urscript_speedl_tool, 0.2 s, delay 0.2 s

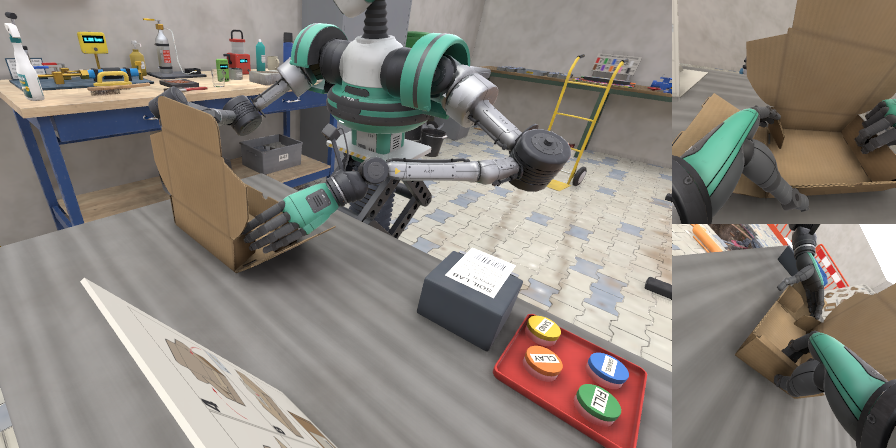R -273 366 730, 0 99 -17, 76 -11 -64, 14, tips 15 38 125, 24 68 126, 6 67 126, -10 40 66, -21 39 60. L -107 348 607, -67 66 33, 50 7 86, 96, tips 15 23 117, 21 -116 118, 4 -117 119, -12 -118 115, -29 -115 94. Base. Camera 409, 3 49 87, 100 -7 0

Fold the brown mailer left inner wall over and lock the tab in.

speedl(in_tool([0.000, 0.000, 0.000, 0.00, 0.00, 0.00]), a=5) # right
rq_move(255) # right
set_thumb([0.003, 0.028, -0.014]) # right
set_index([0.000, -0.009, -0.003]) # right
set_middle([0.000, -0.009, -0.005]) # right
set_ring([0.000, 0.000, -0.005]) # right
set_little([0.002, 0.000, -0.005]) # right
speedl(in_tool([0.000, 0.000, 0.000, 0.00, 0.00, 0.00]), a=5) # left
rq_move(0) # left
set_thumb([0.000, 0.000, 0.000]) # left
set_index([0.000, 0.000, 0.000]) # left
set_middle([0.000, 0.000, 0.000]) # left
set_ring([0.000, 0.000, 0.000]) # left
set_little([0.000, 0.000, 0.000]) # left
set_base([0.000, 0.000, 0.00])
